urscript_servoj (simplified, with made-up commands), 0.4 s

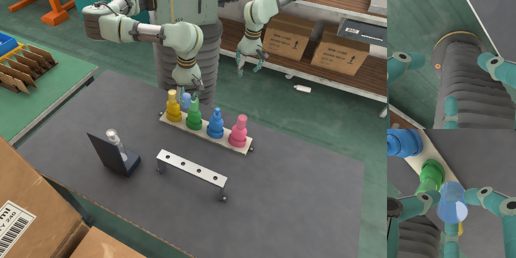R joints 104 25 -97 91 -112 109 -46, 523 -103 228, 0 -1 -100, -25 -97 1, 32, tips 0 -23 146, 22 12 146, -21 12 146. L joints 120 41 -116 127 -100 87 7, 387 180 205, 0 0 -100, 69 -73 0, 70, tips 0 43 147, 37 -21 147, -37 -22 147. Torso joints 406. Base. Camera 1153 -241 861, -60 16 -79, 24 97 1
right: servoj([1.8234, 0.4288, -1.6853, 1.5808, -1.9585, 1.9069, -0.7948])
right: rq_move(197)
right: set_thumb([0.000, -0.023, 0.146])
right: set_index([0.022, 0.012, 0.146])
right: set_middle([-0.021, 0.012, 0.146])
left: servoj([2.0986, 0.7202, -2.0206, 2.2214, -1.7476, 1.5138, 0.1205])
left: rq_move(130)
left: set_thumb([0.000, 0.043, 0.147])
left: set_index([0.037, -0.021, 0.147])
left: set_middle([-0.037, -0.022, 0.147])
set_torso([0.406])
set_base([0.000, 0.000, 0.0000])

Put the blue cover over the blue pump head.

right: servoj([1.8260, 0.1433, -1.6804, 1.2903, -1.9330, 1.9185, -0.8015])
right: rq_move(223)
right: set_thumb([0.000, -0.022, 0.146])
right: set_index([0.017, 0.011, 0.145])
right: set_middle([-0.018, 0.011, 0.145])
left: servoj([2.0987, 0.7202, -2.0199, 2.2223, -1.7473, 1.5134, 0.1218])
set_base([0.000, 0.000, 0.0001])
